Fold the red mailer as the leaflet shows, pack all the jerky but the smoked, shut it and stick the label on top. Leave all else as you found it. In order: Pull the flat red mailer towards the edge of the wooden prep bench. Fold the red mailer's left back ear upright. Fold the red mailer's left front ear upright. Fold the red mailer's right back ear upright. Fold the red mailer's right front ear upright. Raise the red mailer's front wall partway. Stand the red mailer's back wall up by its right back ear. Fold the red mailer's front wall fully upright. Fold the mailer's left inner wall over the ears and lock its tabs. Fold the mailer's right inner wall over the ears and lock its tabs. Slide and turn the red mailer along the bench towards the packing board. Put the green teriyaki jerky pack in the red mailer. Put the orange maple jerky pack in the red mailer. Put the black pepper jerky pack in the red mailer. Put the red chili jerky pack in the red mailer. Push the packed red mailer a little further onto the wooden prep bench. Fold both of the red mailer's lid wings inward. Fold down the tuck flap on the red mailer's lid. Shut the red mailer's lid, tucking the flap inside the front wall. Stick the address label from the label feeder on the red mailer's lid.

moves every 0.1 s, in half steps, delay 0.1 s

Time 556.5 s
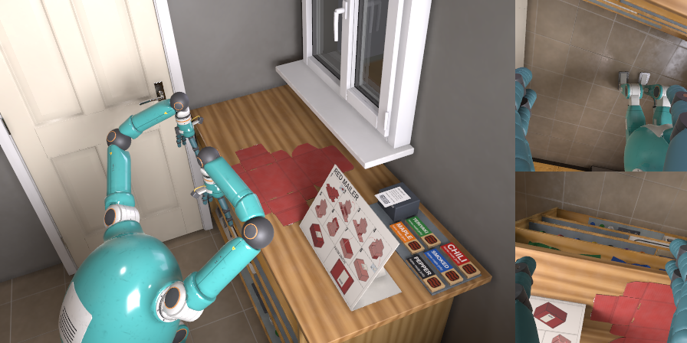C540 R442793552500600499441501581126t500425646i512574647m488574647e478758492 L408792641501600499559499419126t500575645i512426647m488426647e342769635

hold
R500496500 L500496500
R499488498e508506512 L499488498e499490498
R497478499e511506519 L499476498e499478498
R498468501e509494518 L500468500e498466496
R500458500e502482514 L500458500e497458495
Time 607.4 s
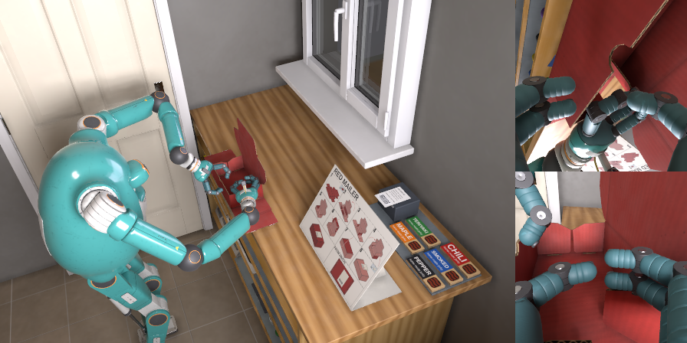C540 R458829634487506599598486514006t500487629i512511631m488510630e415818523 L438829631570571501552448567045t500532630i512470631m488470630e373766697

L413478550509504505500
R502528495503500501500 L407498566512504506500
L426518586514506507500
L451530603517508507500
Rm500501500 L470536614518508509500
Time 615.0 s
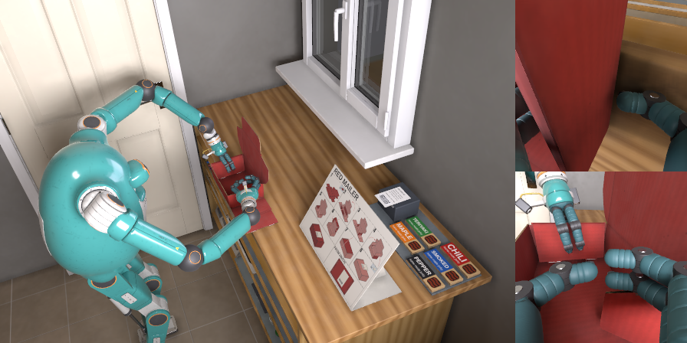C540 R459828633487505599598488513006t500488630i512511631m488511630e415818522 L441847672538587470466544583030t500522628i512474630m488474630e358757708

L501502502t500496499i500505499m500506499
Lt500496499i500505499m500506498
Rm500501500 Lt500496499i500506498m500507498
Lt500495498i500506498
Lt500494498i500507498m500508497
Rm500501501 Lt500493498
Lt500493497i500508497m500509496
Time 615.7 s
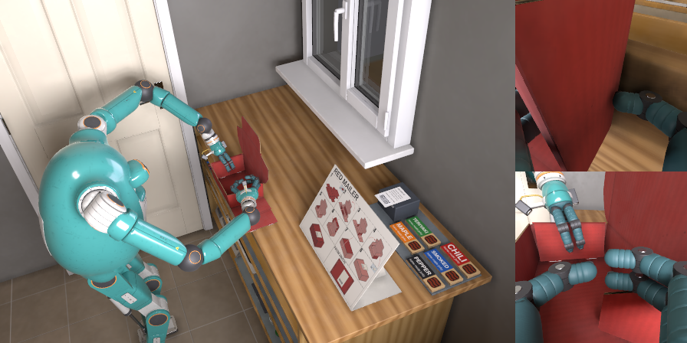C540 R459828633487505599598488513006t500487630i512511631m488511630e415818523 L441846672541585468466547582025t500519627i512478630m488477630e355758710

Lt500492497i500509497m500510497
L502504504m500510496
L501502506
Lt500491496i500510496m500511496
hold
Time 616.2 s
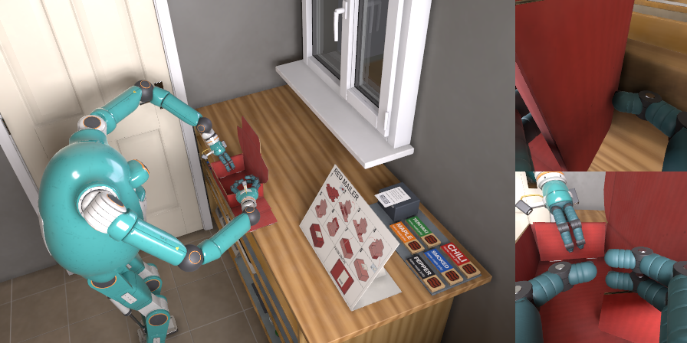C540 R459828633487505599598488513007t500487630i512511631m488511631e415818523 L441846673541585468467547582024t500518628i512478630m488477630e355758710

Rm500501500 Lt500490495i500511495m500512495
hold
hold
Rt500501500 Lt500488494i500511495m500513494
hold
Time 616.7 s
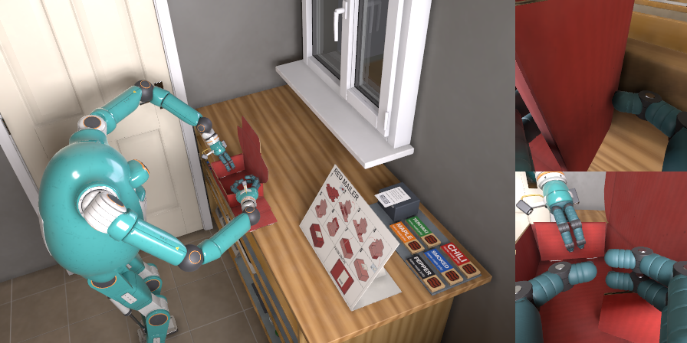C540 R459828633487505599598488514007t500487629i512511631m488511631e415818523 L441846673541585468467547582023t500518628i512478630m488477630e355758710

L501504502i500512494
Rm500501500
Lt500487493i500513494m500514494
Rt500499500
hold
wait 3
